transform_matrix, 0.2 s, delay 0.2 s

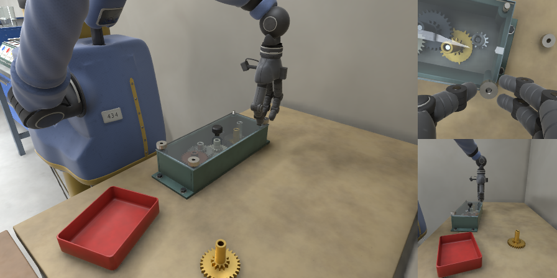R 594 205 927, 0 0 -100, -14 99 0, 30, tips 0 -27 176, 15 26 178, -15 25 178. Base. Camera 1000 -501 1283, -58 65 -48, 74 67 0
matrix: -0.990 -0.138 -0.001 0.594 -0.138 0.990 -0.004 0.205 0.002 -0.004 -1.000 0.927; gripper: 0.030; thumb: 0.000 -0.027 0.176; index: 0.015 0.026 0.178; middle: -0.015 0.025 0.178
base: 0.000 0.000 0.000

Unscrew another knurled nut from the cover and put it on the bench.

matrix: -0.785 0.619 -0.002 0.591 0.619 0.785 -0.009 0.205 -0.004 -0.008 -1.000 0.925; gripper: 0.014; thumb: 0.000 -0.018 0.176; index: 0.015 0.016 0.178; middle: -0.015 0.021 0.178
